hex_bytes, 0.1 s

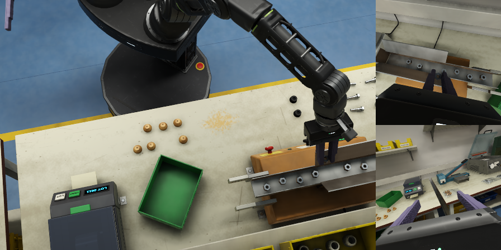R -612 1057 699, -2 28 -96, -100 -4 0, 110. L 396 1055 275, 21 88 -42, -97 13 -22, 20. Camera 1337, 1 94 33, 100 -1 0

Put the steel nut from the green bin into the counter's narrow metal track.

8027FC80180080080000082B7698307EB7F3835E10
